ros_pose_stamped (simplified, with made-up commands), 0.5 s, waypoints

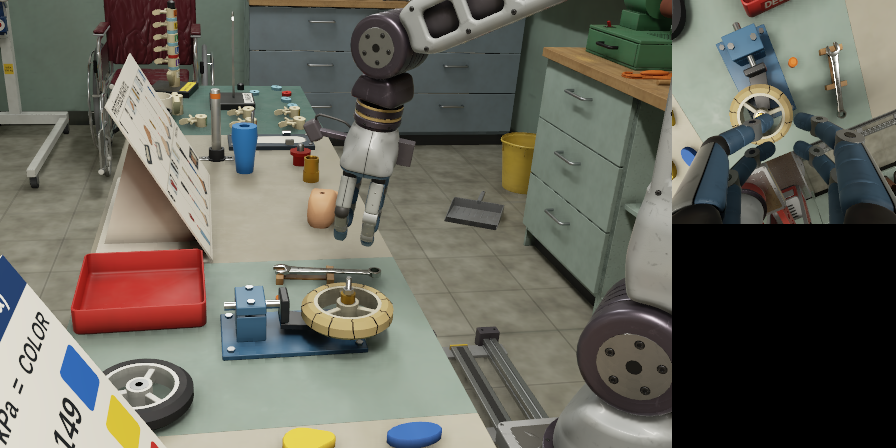R 598 -261 157, 9 -11 -99, -36 -93 7, 22, tips 18 -19 147, 18 19 147, -18 19 147, -18 -18 146. Camera 805 630 551, -18 -90 -39, -98 18 4
pose: {position: {x: 0.5980, y: -0.2606, z: 0.1566}, orientation: {x: 0.981, y: -0.181, z: 0.055, w: 0.046}}
gripper: {position: 0.0217}
thumb: {thumb_x: 0.0183, thumb_y: -0.0189, thumb_z: 0.1466}
index: {index_x: 0.0184, index_y: 0.0188, index_z: 0.1467}
middle: {middle_x: -0.0184, middle_y: 0.0186, middle_z: 0.1467}
ring: {ring_x: -0.0184, ring_y: -0.0184, ring_z: 0.1464}

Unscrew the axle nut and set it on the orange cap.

pose: {position: {x: 0.6067, y: -0.2112, z: 0.1320}, orientation: {x: 0.808, y: -0.588, z: 0.004, w: -0.002}}
gripper: {position: 0.0222}
thumb: {thumb_x: 0.0182, thumb_y: -0.0191, thumb_z: 0.1467}
index: {index_x: 0.0184, index_y: 0.0184, index_z: 0.1469}
middle: {middle_x: -0.0184, middle_y: 0.0187, middle_z: 0.1468}
ring: {ring_x: -0.0184, ring_y: -0.0195, ring_z: 0.1466}
